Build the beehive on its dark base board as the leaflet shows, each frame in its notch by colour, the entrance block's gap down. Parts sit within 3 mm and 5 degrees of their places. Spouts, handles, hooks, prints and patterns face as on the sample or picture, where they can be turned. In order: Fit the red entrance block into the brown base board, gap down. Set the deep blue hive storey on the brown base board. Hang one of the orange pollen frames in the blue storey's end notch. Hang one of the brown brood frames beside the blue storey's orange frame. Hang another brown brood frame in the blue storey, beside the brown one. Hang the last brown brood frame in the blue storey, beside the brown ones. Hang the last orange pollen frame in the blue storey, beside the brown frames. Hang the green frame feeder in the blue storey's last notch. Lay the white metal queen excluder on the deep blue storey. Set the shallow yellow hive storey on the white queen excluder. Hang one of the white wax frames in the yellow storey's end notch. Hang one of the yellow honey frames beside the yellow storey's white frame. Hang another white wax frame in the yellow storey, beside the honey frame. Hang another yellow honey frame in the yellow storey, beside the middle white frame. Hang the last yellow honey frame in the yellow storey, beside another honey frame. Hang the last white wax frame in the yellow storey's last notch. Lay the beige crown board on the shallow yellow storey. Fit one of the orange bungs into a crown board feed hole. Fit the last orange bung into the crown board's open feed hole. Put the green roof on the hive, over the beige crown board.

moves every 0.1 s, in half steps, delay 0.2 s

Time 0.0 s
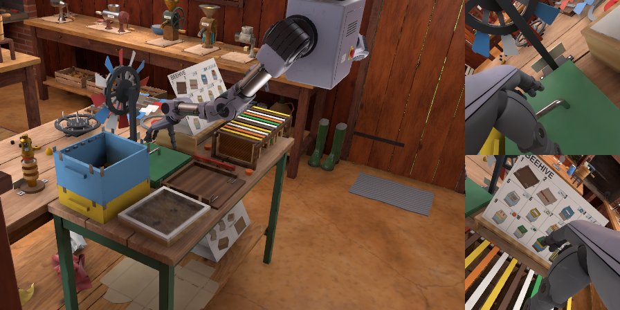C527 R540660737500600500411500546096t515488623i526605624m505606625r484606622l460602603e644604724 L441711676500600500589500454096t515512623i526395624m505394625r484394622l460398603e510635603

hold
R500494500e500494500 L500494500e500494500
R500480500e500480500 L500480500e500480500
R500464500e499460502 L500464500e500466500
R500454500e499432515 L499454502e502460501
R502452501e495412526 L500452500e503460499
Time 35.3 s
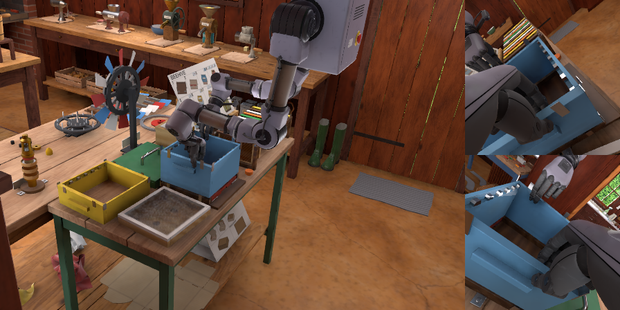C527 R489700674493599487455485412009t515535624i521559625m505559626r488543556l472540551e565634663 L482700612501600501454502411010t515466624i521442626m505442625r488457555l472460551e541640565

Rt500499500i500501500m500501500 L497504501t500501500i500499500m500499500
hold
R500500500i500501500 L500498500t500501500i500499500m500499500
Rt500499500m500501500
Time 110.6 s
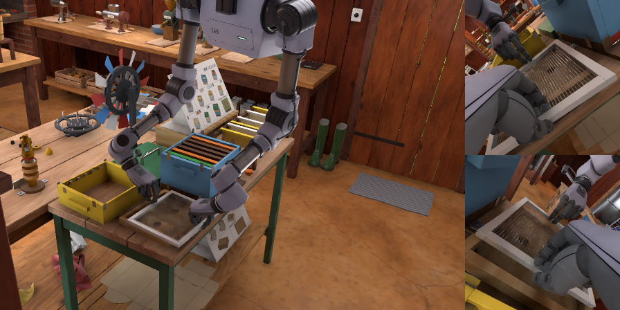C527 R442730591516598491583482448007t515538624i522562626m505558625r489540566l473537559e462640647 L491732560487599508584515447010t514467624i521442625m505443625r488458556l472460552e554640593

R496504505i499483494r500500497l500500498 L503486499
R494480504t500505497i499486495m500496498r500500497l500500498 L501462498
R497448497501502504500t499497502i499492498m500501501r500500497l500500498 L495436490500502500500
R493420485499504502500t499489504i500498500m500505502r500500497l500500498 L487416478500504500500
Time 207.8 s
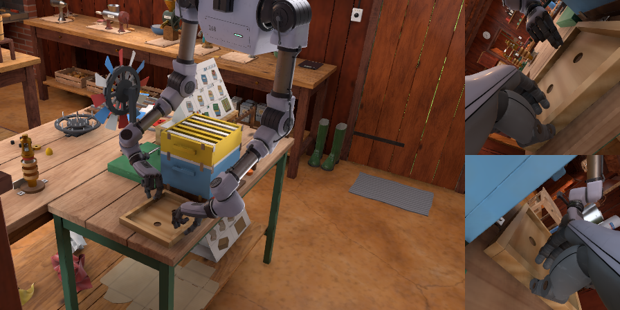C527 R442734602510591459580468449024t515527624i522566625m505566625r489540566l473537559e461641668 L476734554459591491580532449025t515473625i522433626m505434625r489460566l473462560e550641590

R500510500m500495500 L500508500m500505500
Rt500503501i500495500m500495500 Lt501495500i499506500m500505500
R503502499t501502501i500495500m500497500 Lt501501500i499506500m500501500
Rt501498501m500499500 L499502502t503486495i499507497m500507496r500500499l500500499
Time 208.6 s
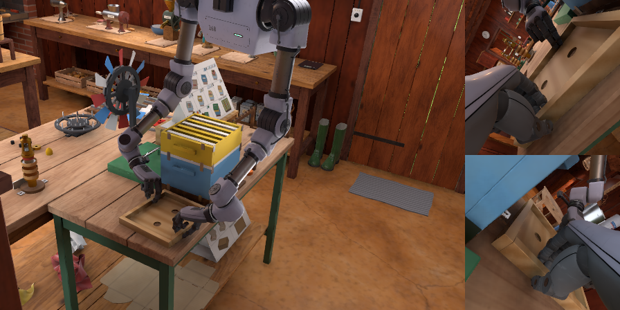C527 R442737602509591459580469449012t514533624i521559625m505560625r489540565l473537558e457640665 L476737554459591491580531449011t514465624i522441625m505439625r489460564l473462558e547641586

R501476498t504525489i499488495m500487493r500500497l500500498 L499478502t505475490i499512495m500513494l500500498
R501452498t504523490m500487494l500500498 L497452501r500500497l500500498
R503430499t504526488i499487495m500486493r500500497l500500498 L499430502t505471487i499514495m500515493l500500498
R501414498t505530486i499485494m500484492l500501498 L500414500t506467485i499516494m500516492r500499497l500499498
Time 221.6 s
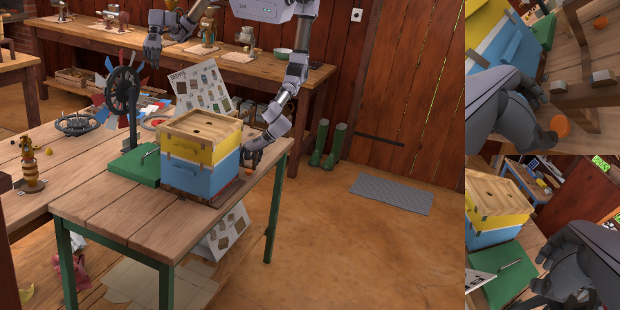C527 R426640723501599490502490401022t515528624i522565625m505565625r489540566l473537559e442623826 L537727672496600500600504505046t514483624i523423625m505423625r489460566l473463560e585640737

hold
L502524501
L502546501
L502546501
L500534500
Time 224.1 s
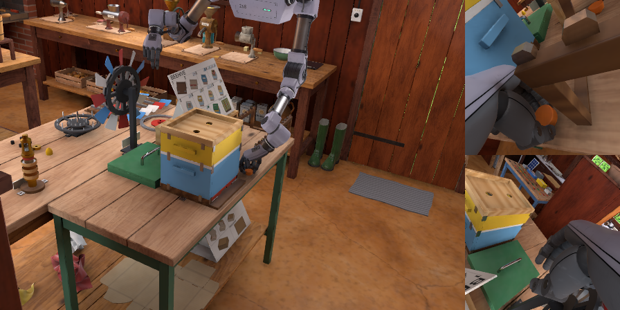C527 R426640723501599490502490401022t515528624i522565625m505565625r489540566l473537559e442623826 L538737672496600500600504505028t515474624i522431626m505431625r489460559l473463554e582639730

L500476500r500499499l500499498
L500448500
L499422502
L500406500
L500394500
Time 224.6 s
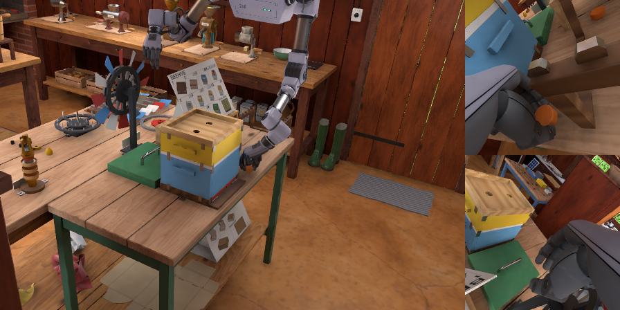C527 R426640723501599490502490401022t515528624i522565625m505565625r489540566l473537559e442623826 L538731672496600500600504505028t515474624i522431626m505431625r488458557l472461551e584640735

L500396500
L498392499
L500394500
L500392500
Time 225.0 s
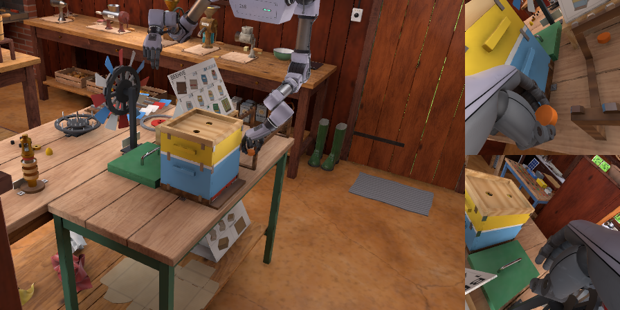C527 R426640723501599490502490401022t515528624i522565625m505565625r489540566l473537559e442623826 L538709672496600499600504505028t515474624i522431626m505431625r488458557l472461551e589641744

L498394499
L495396496
L490394492
L473404482
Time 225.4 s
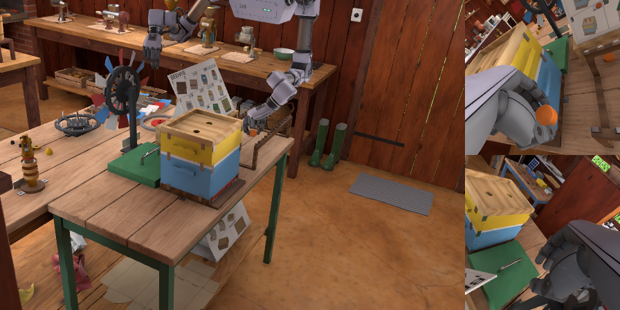C527 R426640723501599490502490401022t515528624i522565625m505565625r489540566l473537559e442623826 L537686672496600499600504505028t515474624i522431626m505431625r488458557l472461551e591641746

L452418468
L431442454
L420468444
L413490441
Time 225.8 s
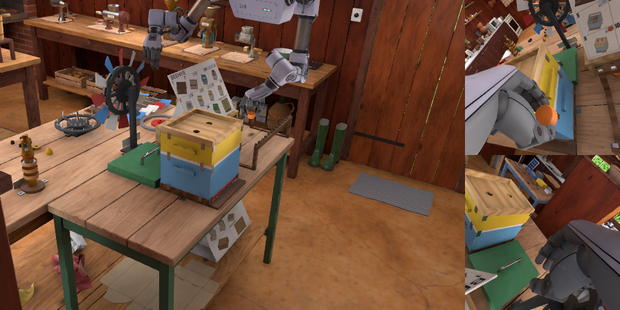C527 R426640723501599490502490401022t515528624i522565625m505565625r489540566l473537559e442623826 L532665668496600499600504505028t515474624i522431626m505431625r488458557l472461551e584640739

L415504440
L413510439
L413510439
L413510441
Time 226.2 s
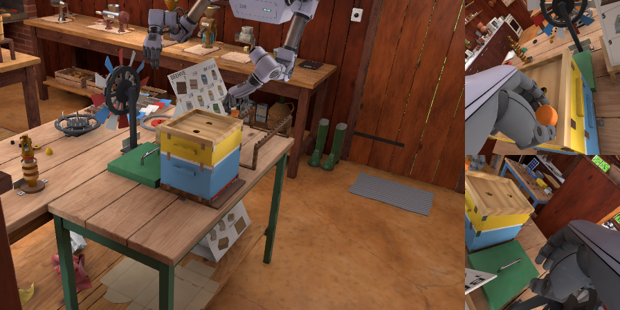C527 R426640723500599490502490401022t515528624i522565625m505565625r489540566l473537559e442623826 L513662656496600500600504505028t515474624i522431626m505431625r488458557l472461551e564635727

L413512439
L417512441
L420510444
L435508455
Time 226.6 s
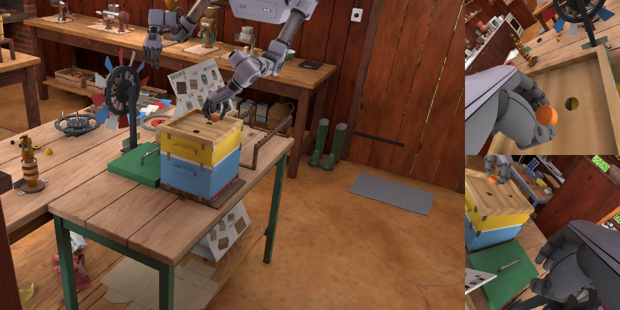C527 R426640723500599490502490401022t515528624i522565625m505565625r489540566l473537559e442623826 L494664643496600501600504505028t515474624i522431626m505431625r488458557l472461551e551624714

L456508467
L478506484
hold
hold
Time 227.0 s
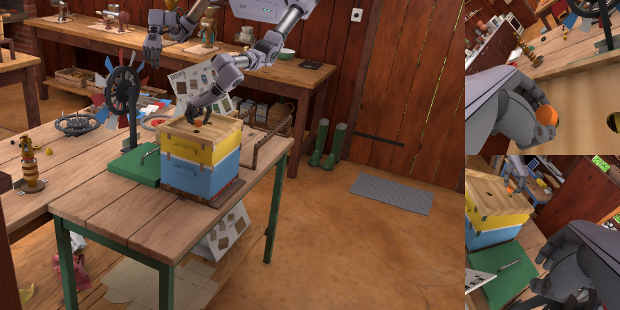C527 R426640723500599490502490401022t515528624i522565625m505565625r489540566l473537559e442623826 L480666633496600500600504505028t515474624i522431626m505431625r488458557l472461551e542611702

hold
hold
hold
L504514499
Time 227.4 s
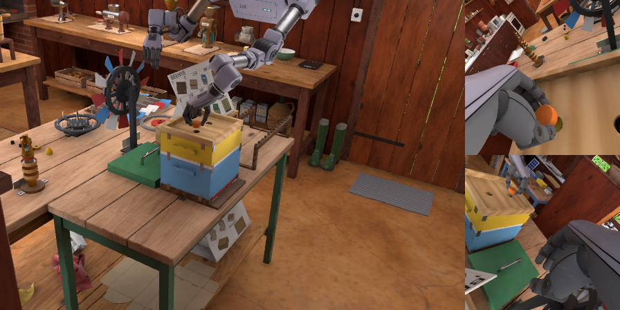C527 R426640723501599490502490401022t515528624i522565625m505565625r489540566l473537559e442623826 L479666632496600500600504505028t515474624i522431626m505431625r488458557l472461551e542610701

L506528500
L506528500
L503522499
L500512500
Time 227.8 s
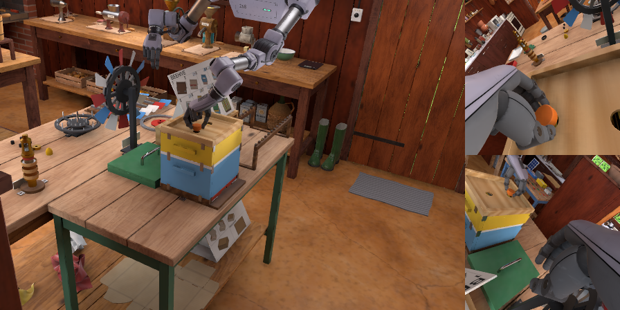C527 R426640723501599490502490401022t515528624i522565625m505565625r489540566l473537559e442623826 L480670632496600500600504505028t515474624i522431626m505431625r488458557l472461551e543610701

Lt502482495i499510497m500509497r500499499l500499500
Lt500494499i500503499m500503499r500500499
Lt499500500i500499500m500499500r500501500l500501500
Lt500501500r500501501l500501500
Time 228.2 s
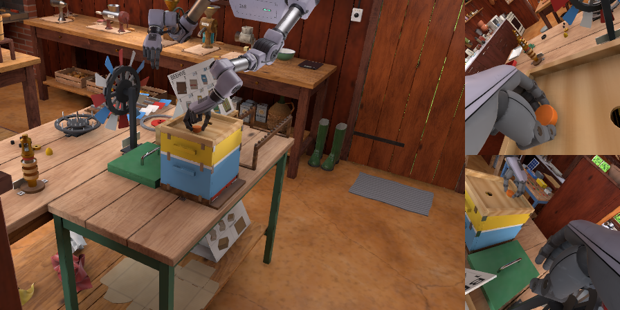C527 R426640723501599490502490401022t515528624i522565625m505565625r489540566l473537559e442623826 L480671632496600499600504505029t515474624i522431625m505431625r488457556l472460551e543610701

L502504501
Lt500501500i500499500m500499500
Lt500503500i500497500m500497500
L500500500
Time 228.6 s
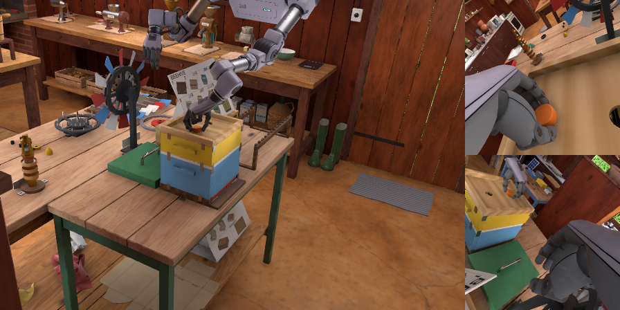C527 R426640723501599490502490401022t515528624i522565625m505565625r489540566l473537559e442623826 L480672632496600500600504505032t515476624i523429626m505429625r488458557l473461551e543610701

L500488500t500504500
L498474499
L496470499t500501500m500501500r500501503l500501502
L498474499t500499501i500503500m500502500r500502509l500501508
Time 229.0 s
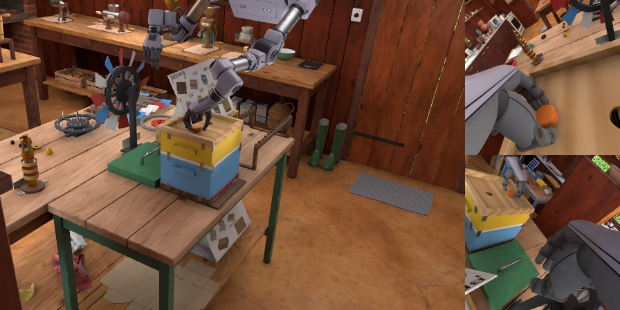C527 R426640723501599490502490401022t515528624i522565625m505565625r489540566l473537559e442623826 L480670632496600500600504505038t515479624i523426626m505427625r488458557l473461551e543610701

L499486502t500496501i499506500m500505500
L498496499501500498500t500495500i499506500m500505500
L498502499t500494500i499506500m500505500l500500502
Lt500494500i499506500m500505500r500500501
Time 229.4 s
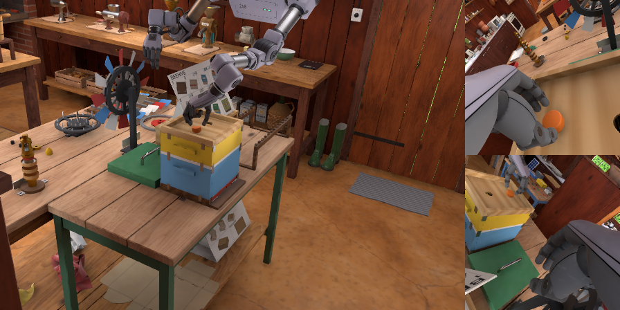C527 R426640723501599490502490401022t515528624i522565625m505565625r489540566l473537559e442623826 L480666632496600500600504505033t515478625i522430626m505430625r489460565l473462558e542611701

L500502500i499507500m500505500
L500502500501500498500t500495500i499507500m500505500
L500502500t500495500i499507500m500505500
L500502500t500495500i499507500m500505500
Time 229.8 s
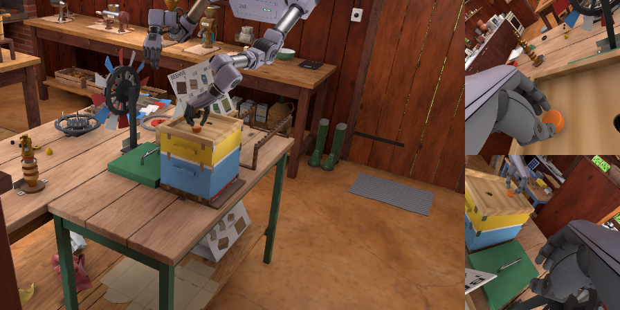C527 R426640723501599490502490401022t515528624i522565625m505565625r489540566l473537559e442623826 L480666632497600500600503505019t515471625i522438626m505436625r489460566l473462559e542610701

L500502500t500495500i499507500m500505500
L500504500499500497500t500494500i499506499m500506500
L500510500t500494500m500506500
L500516500t500494499m500506499
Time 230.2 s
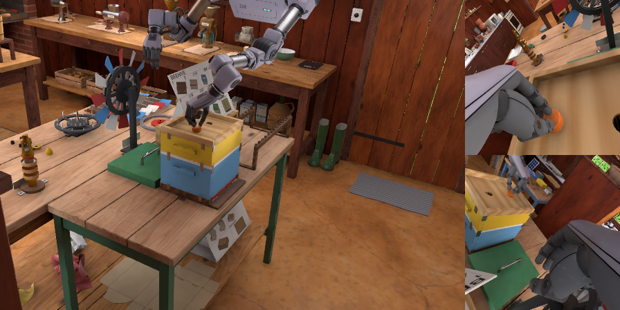C527 R426640723501599490502490401022t515528624i522565625m505565625r489540566l473537559e442623826 L480666632498600500600502505006t515465625i521446626m505443626r489460566l473462559e542609701

L501522503t500498500m500501500
L503528503t500494498i500505498m500503498r500500499l500500499
L504534506t501487495i499510496m500506497r500500497l500500497
L508540507t502480490i499515493m500510494
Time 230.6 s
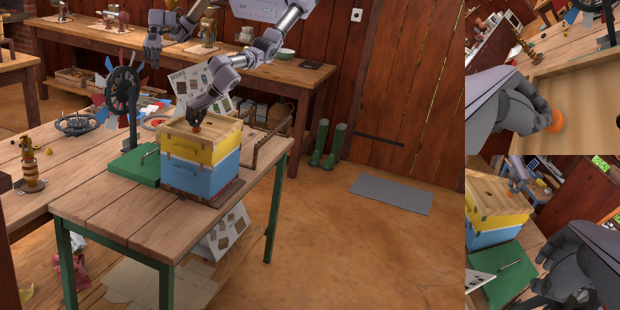C527 R426640723501599490502490401022t515528624i522565625m505565625r489540566l473537559e442623826 L479667631498600499600502505000t516457624i521447626m505448625r489460566l473462559e541608700

L509538510503500499500t502481491i499517493m500510495r500500497l500500498
L513536511t502483492r500500497l500500498
Lr500500497l500500498
Lr500500497l500500498
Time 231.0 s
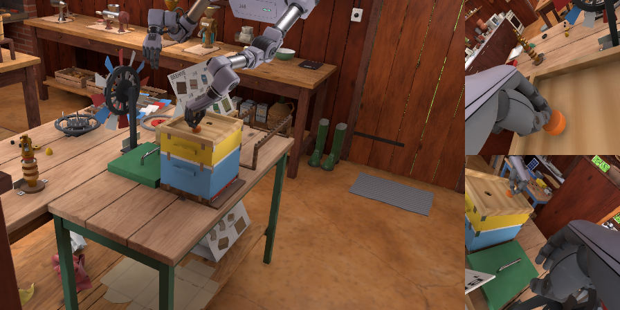C527 R426640723500599490502490401022t515528624i522565625m505565625r489540566l473537559e442623826 L478668631497600499600503505000t515452621i521446626m505451623r489460563l473462556e541607699

Lr500499497l500499498
L515542512l500499498
L515546512r500499498l500499498
L514548514r500499498l500499498
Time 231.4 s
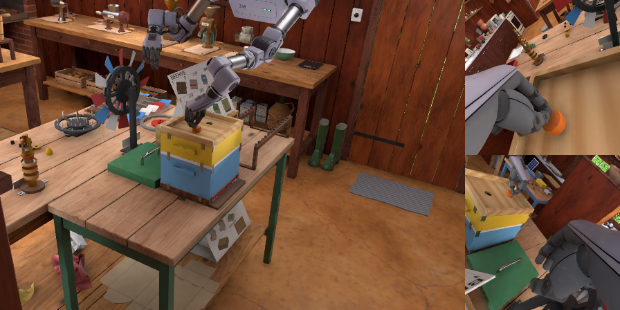C527 R426640723500599490502490401022t515528624i522565625m505565625r489540566l473537559e442623826 L478668630496600499600504505000t515452621i521447626m505452623r489460559l473462554e541608699

hold
Lr500499499l500499499
Lr500499499
hold
L517550517
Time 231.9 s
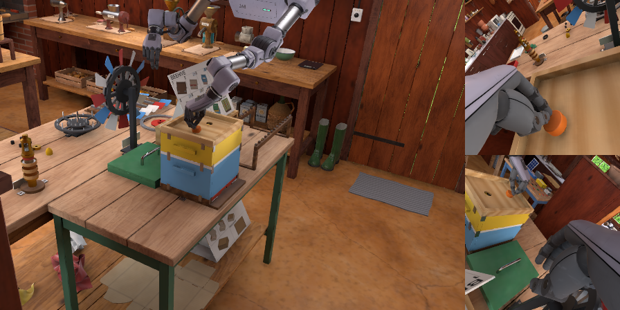C527 R426640723500599489502489401022t515528624i522565625m505565625r489540566l473537559e442623826 L477668630496600499600504505000t515452621i521447626m505452623r488458556l472460551e541607699

L517552517
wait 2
L517544517
L519532518
L517522517
L516510514
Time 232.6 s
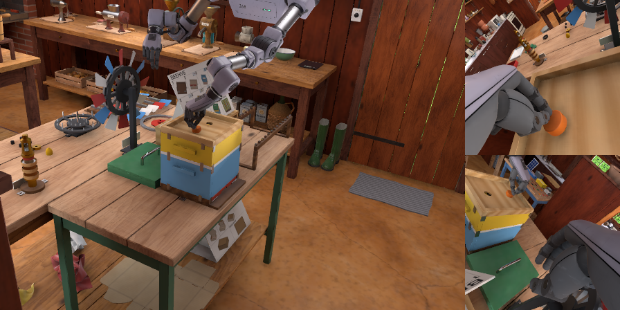C527 R426640723500599489502489401022t515528624i522565625m505565625r489540566l473537559e442623826 L477668630496600499600504505000t515452621i521447626m505452623r488457556l472460551e541607699

L512500508m500507496
L509490505
L504484501
L500484500
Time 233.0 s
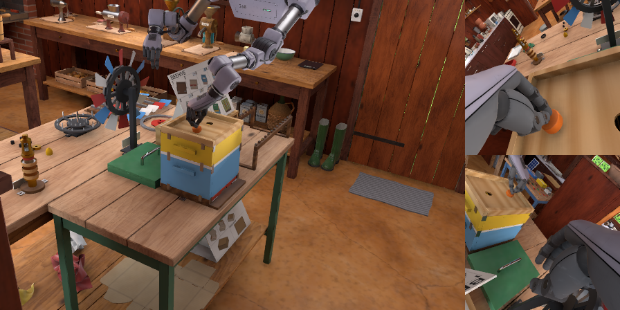C527 R426640723501599490502490401022t515528624i522565625m505565625r489540566l473537559e442623826 L480668632498600500600502505000t515453622i521446626m505452623r488457556l472460551e542609700

L498490499
hold
hold
hold
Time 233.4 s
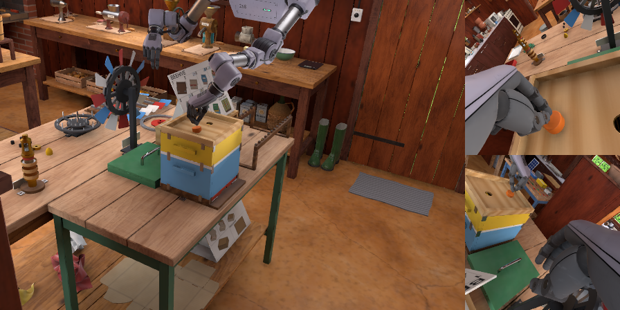C527 R426640723501599490502490401022t515528624i522565625m505565625r489540566l473537559e442623826 L480665632498600500600502505000t515453622i521447626m505452623r488457556l472460551e542609701

L508508494t502486493i499515494m500506497r500499499l500499499
L516514491t501495497i499509496m500501499r500499498l500499498
L515516493t500504501i500504499m500497502r500499498
L506518500t499504500i500503499r500500501l500500501
L503518503m500497501r500501504l500501503
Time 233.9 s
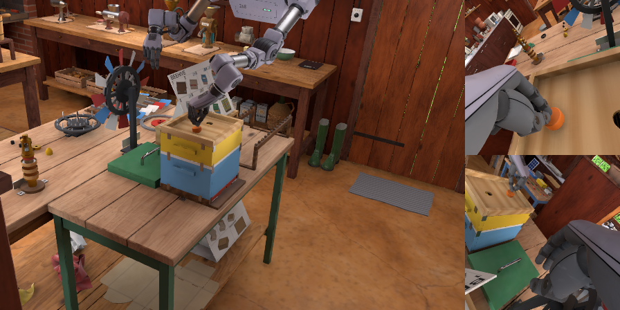C527 R426640723501599490502490401022t515528624i522565625m505565625r489540566l473537559e442623826 L481666631498600500600502505000t515454622i521447626m505452623r488457555l472459550e543609700

L504524506t500494497i499508497m500501499r500502505l500502504
L507528509t501484494i499513495m500505497r500501503l500501502
L511534510t502481492i499514494m500507496r500500499
Li499514494l500499498
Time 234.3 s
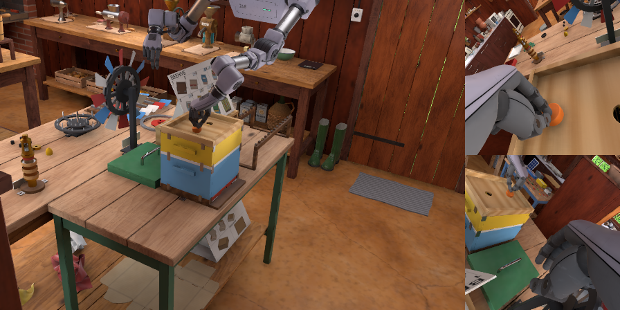C527 R426640723501599490502490401022t515528624i522565625m505565625r489540566l473537559e442623826 L482667630498600499600502505000t516456621i521447626m505451623r488458558l472460552e543610700

Lr500499498
Lt503482493i499515494m500507497
hold
Lt503483492
L512540513
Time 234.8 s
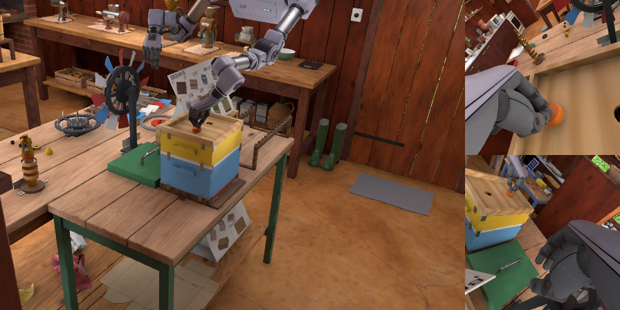C527 R426640723501599490502490401022t515528624i522565625m505565625r489540566l473537559e442623826 L482667630496600499600504505000t515453621i521447626m505452623r488457556l472460551e543610700

L514546514m500507496
L517550517
L519554518
hold
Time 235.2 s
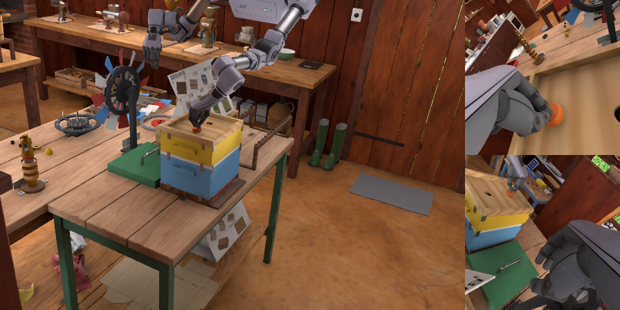C527 R426640723500599489502489401022t515528624i522565625m505565625r489540566l473537559e442623826 L482668630496600499600504505000t515452621i521447626m505452623r488457556l472460551e544610700

hold
L514542514
L509528510
L504516506
L501506503
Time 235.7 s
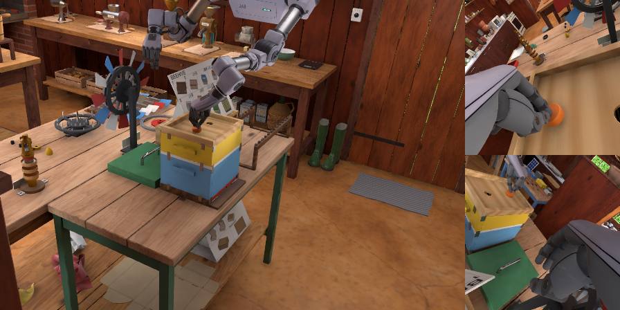C527 R426640723500599489502489401022t515528624i522565625m505565625r489540566l473537559e442623826 L482668630496600499600504505000t515452621i521447626m505452622r488457556l472460551e544611701

L502500501
L503496499
L503496497i499516493r500500499
L503498497
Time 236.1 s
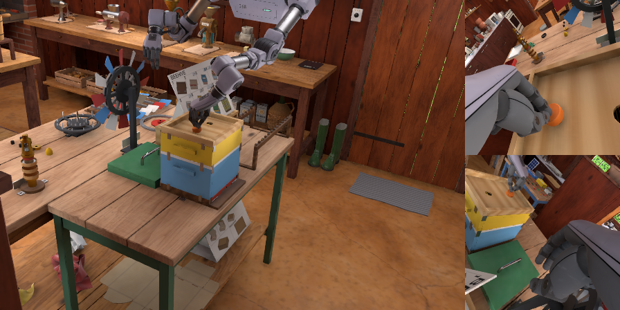C527 R426640723501599490502490401022t515528624i522565625m505565625r489540566l473537559e442623826 L482667630498600500600502505000t515453621i521447626m505452623r488457556l472460551e543609699

L504504499
L502508501
L499506502
L501506504t502486494i499514494m500505497r500499499l500499499
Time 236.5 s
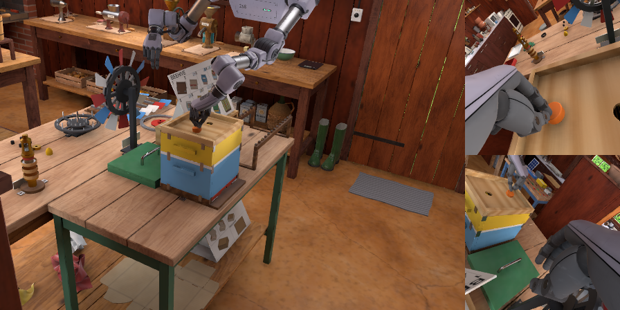C527 R426640723501599490502490401022t515528624i522565625m505565625r489540566l473537559e442623826 L483667630498600500600502505000t515453621i521447626m505452623r488457555l472460551e543609699

L501508504t503483492i499516493m500507496
L500508506l500500499
L500510506r500501501
L500510506l500501500
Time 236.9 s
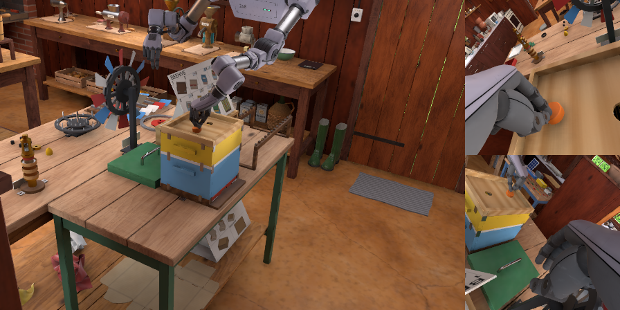C527 R426640723501599490502490401022t515528624i522565625m505565625r489540566l473537559e442623826 L482667630498600500600502505000t515453622i521447626m505452623r488456555l472459550e543609699

hold
hold
hold
L501510504
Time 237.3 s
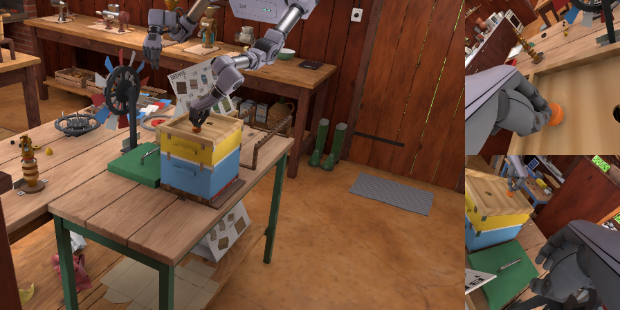C527 R426640723501599490502490401022t515528624i522565625m505565625r489540566l473537559e442623826 L482667630498600500600502505000t515453622i521447626m505452623r488457556l472460550e543610700

hold
L500510506
L498510506
L498510506
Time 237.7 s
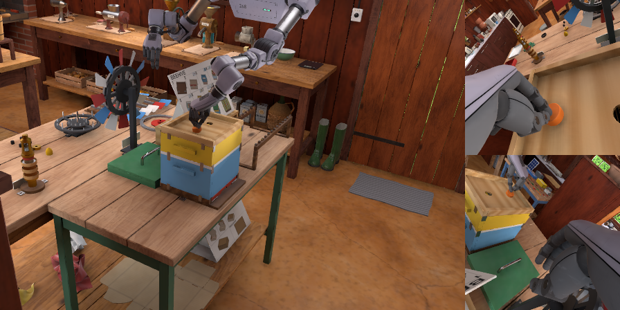C527 R426640723501599490502490401022t515528624i522565625m505565625r489540566l473537559e442623826 L482667630498600500600502505000t515453622i521447626m505452623r488457556l472460550e543610700

hold
L502510505
hold
hold
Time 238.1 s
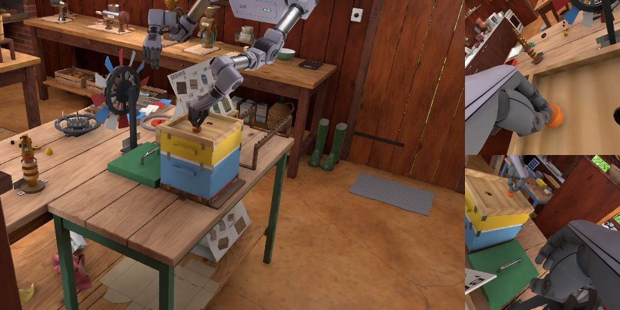C527 R426640723501599490502490401022t515528624i522565625m505565625r489540566l473537559e442623826 L481668631498600500600502505000t515453622i521447626m505453622r488457556l472460550e543609700

L503502503
L503492503t503484492m500506497
L499488502499500497500t501494497i499507497m500498500r500501502l500501502
L495488502498500495500t500514502i501489501m500484502r500501505l501502506
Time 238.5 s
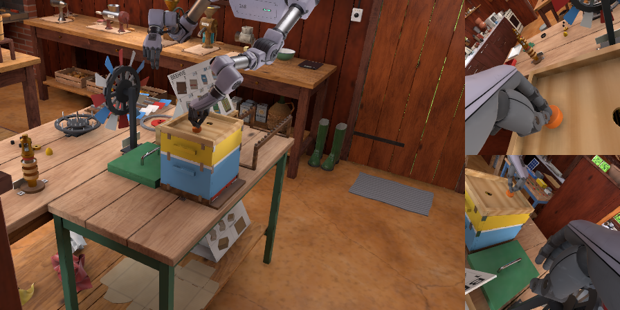C527 R426640723501599490502490401022t515528624i522565625m505565625r489540566l473537559e442623826 L481667631498600500600502505000t515453622i521447626m505452622r488457556l472460550e543610700

L493492502498500495500t500529503i502480500m500479502r500502509
L496496501499500496500t499529503m500476502r500502508l500501505
L496500501499500496500i501486499m500485501r500501505l500501504
L495500502
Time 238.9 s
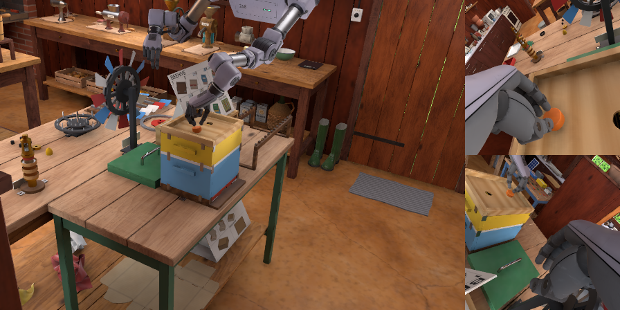C527 R426640723501599490502490401022t515528624i522565625m505565625r489540566l473537559e442623826 L481665631501600499600499505022t515471624i522433626m505435625r489459563l473462556e541609701

L495500502499500497500l500500502
L497500501497500497500
L497500501497500497500
L497502501499500497500
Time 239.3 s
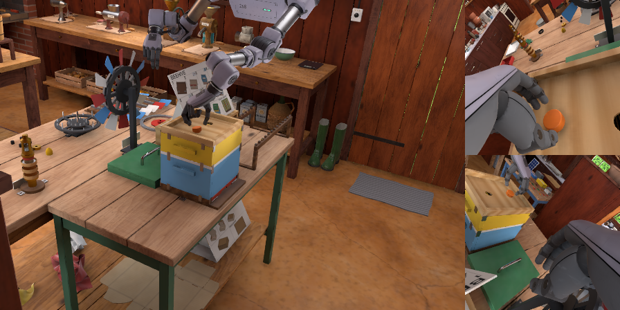C527 R426640723501599490502490401022t515528624i522565625m505565625r489540566l473537559e442623826 L480665632504600498600496505044t515482624i523424626m505424625r489460566l473463559e540608701

hold
L500502500
hold
L500504500
